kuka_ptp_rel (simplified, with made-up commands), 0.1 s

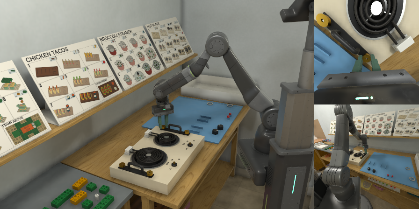R joints -76 46 77 0 56 -124, 260 517 83, 0 0 -100, -33 94 0, 24. Torso joints 454. Base. Camera -1191 588 830, 92 -3 -39, -4 -100 -3

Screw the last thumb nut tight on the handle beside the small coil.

PTP_REL {A1 -0.02, A2 0.00, A3 -0.11, A4 -0.01, A5 0.12, A6 11.80}
GRIP(0.1)
